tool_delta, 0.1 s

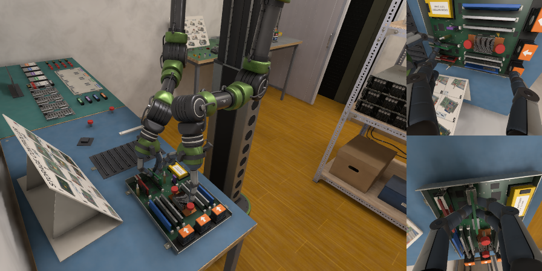R -144 653 689, 13 99 -6, 78 -6 63, 2, tips 0 -10 145, 12 12 147, -12 7 146. L -35 551 560, -28 95 11, 59 26 -77, 126, tips 0 75 145, 12 -74 147, -12 -74 146. Base. Camera 702, 4 57 82, 100 -7 0

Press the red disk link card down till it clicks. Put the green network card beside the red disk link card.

R500500508500500500498t500515493i500483493m500488494 L500500500t500499500i500500500m500500500 B500500500
